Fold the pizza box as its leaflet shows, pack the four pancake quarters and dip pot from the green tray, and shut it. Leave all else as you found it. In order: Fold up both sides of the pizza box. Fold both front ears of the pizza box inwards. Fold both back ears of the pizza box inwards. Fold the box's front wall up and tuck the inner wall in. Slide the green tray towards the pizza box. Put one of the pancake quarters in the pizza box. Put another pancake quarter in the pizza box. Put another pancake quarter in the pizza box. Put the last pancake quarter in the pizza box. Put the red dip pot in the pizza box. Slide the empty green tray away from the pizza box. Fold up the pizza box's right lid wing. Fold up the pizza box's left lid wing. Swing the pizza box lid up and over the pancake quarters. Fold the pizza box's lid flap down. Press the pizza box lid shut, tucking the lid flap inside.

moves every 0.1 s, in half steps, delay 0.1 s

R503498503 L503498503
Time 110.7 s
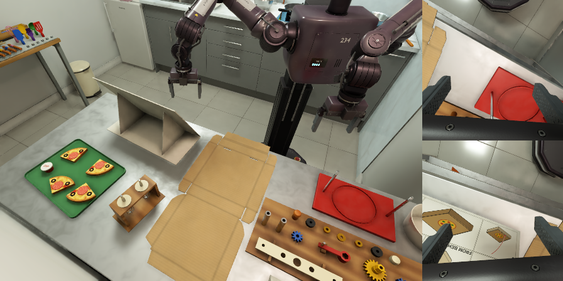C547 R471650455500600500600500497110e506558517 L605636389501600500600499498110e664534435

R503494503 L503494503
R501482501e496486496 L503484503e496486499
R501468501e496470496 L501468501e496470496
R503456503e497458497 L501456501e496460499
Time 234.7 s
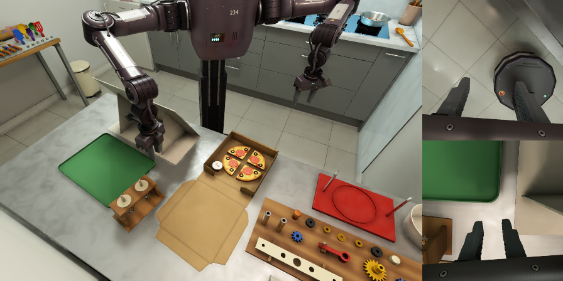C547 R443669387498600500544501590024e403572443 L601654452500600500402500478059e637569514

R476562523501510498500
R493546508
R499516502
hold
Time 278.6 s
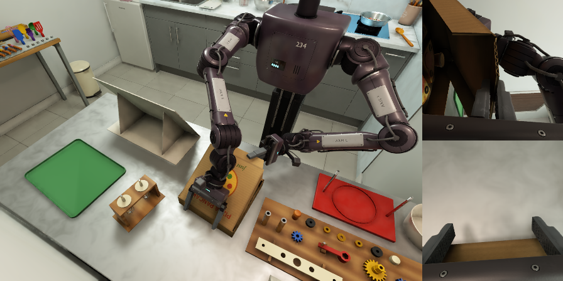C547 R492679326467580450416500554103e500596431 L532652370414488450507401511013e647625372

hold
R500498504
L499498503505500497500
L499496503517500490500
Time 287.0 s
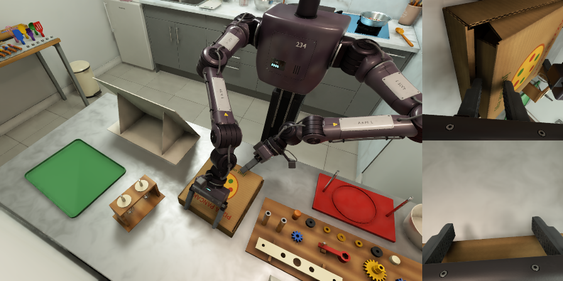C547 R492678327467580449416500554103e500596431 L530672370430566474460433437028e650603366

L499504503504500498508
L501506506510500493500e486486493
R498492501 L500502509534502478500e462462484
R496482495 L503498512558502462500e443458482
R490454492 L504492509569500455500e429466484
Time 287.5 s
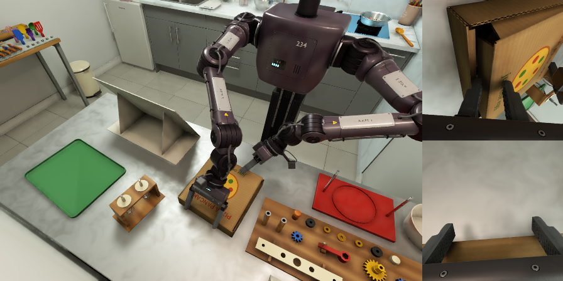C547 R492678326467580450416500554103e500596431 L530673371435574483455444430027e647599364

R489430490 L504488509571500454500e415474487
R494446496 L504494509552500465500
L502506510528498480500
L503516507514500491500
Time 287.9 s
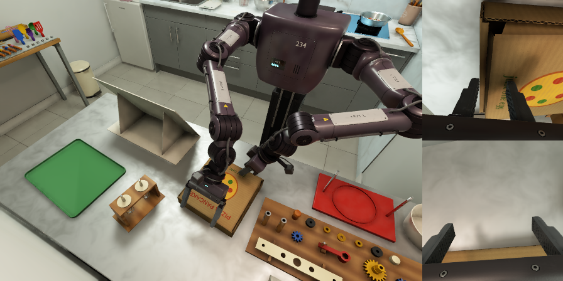C547 R490667324467580449416500554103e501590430 L531672372460589522446497416036e632593362

L503518505
L502514504500500500500
L500508504
L500504504
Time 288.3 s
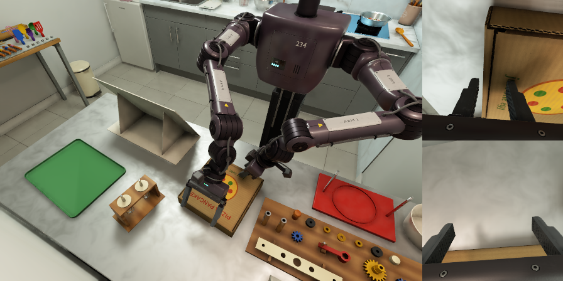C547 R491667324467580450416500554103e501590430 L532675372463589527446504416036e630595362

hold
hold
L499478503
R496494511500500500489 L503458503497502499506
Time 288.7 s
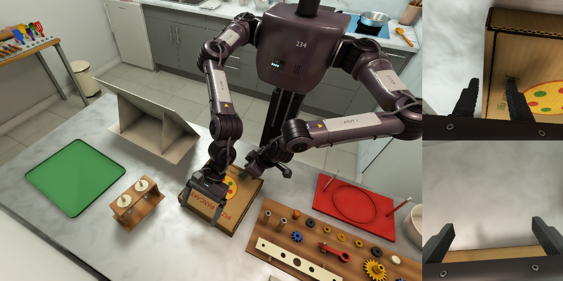C547 R491667324467580450416500554103e501590430 L532675373463589527446503416036e630595362

R489480547501500497500 L522452499484508494500
R482462585505500496478 L542460496470514487512
R477454603506500495500 L551462496462518484500
R476456606506500495467e431456565 L553462495460520485509e504448505
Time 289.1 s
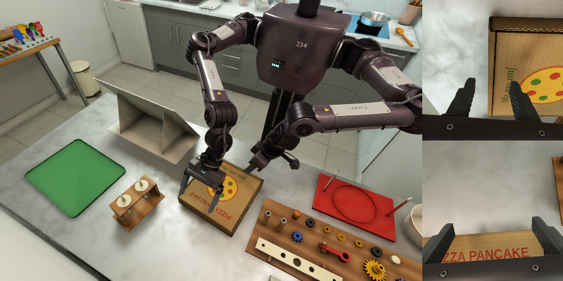C547 R488662335469582451416500554103e490585437 L538666371470594515440494420048e632589362

R478456605507500497500 L553462491462518484500e499442507
R480456604509500496460 L553460491462518484506e494434511
R481456601508500494460 L551460492462520484500e492422517
R480460595506500495465 L547462492465518485500e490426520
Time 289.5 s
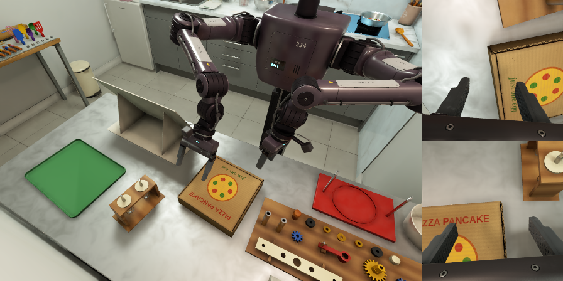C547 R483653358472585455416500554088e476576453 L550658369481598490428479434060e633576363

R486476561505500497500 L530476497478510490500e489456514
R495492522 Le494484505
hold
L503502497
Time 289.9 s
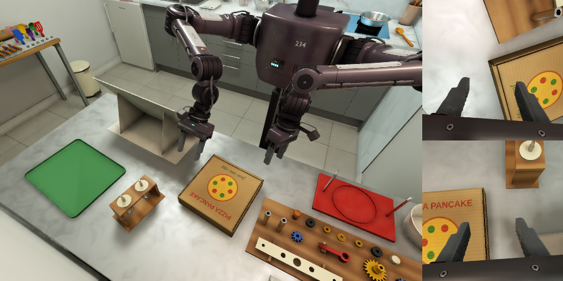C547 R481649368473586457416500554060e470573464 L555654368486596478422475442060e633565366

hold
hold
R503494505 L501496506
L503498505
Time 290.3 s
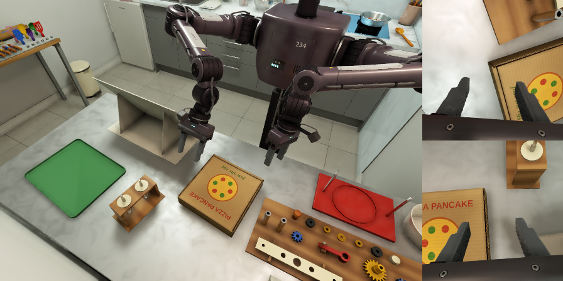C547 R481649368473587458416500554060e470573463 L555654368486597478422476442060e633565366

hold
hold
hold
L501498502
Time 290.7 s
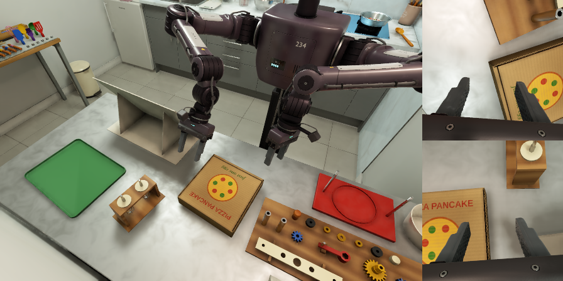C547 R481649368473587458416500554060e470573463 L555654368486597478422476442060e633565366

hold
hold
hold
hold
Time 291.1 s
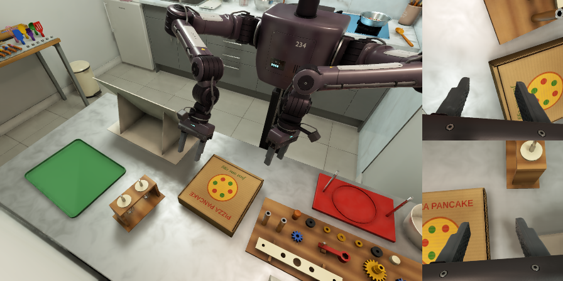C547 R481648368473587458416500554060e470573463 L555654368486597478422476442060e633565366

hold
hold
hold
hold
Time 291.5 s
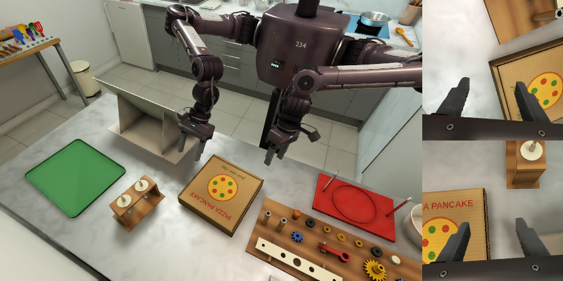C547 R481649368473587458416500554060e470573463 L555654368486597478422476442060e633565366

done
